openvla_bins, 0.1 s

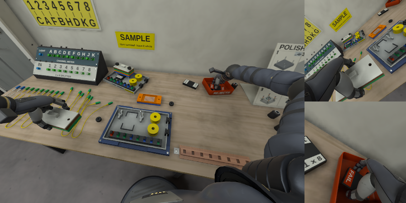R 461 -111 793, 0 67 74, 34 -70 63, 69, tips 15 5 125, 24 89 125, 6 89 126, -10 41 60, -22 41 54. L -374 65 423, 0 67 74, -26 72 -64, 65, tips 15 -6 125, 24 -86 126, 6 -86 126, -10 -43 56, -22 -42 51. Base. Head -15 48. Camera 1332, 0 -67 -74

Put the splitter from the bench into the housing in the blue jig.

128 123 122 128 128 128 195 128 128 128 128 128 128 128 128 128 128 128 128 128 128 128 128 128 128 128 128 128 133 128 128 128 128 128 128 128 128 128 128 128 128 128 128 128 128 128 128 128 128
